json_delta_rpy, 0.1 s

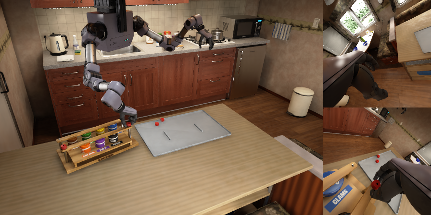R 529 -433 964, 1 0 -100, 16 99 0, 26, tips 15 26 124, 22 67 125, 5 67 125, -11 40 66, -27 38 59. L 539 459 1214, 0 1 -100, -100 -1 0, 66, tips 15 -6 125, 24 -88 125, 5 -87 126, -11 -40 66, -27 -38 59. Base. Camera 1322 -1232 1673, -51 72 -48, 81 58 1

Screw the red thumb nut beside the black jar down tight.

{"right": {"rotation": {"roll": -0.4, "pitch": -0.2, "yaw": 1.5}, "grip": 0.17, "thumb": {"thumb_x": 0.0, "thumb_y": -3.0, "thumb_z": 0.0}, "index": {"index_x": 0.8, "index_y": 5.1, "index_z": 0.1}, "middle": {"middle_x": 0.0, "middle_y": -2.6, "middle_z": 0.1}}}
